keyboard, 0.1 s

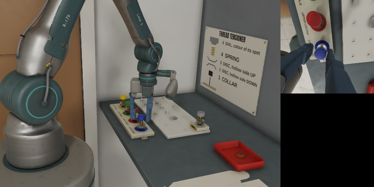R 34 455 1022, 0 100 -1, 100 0 -7, 39. Base. Camera 517, 1 33 94, 100 -2 0

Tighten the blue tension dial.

> a2 w3 q13
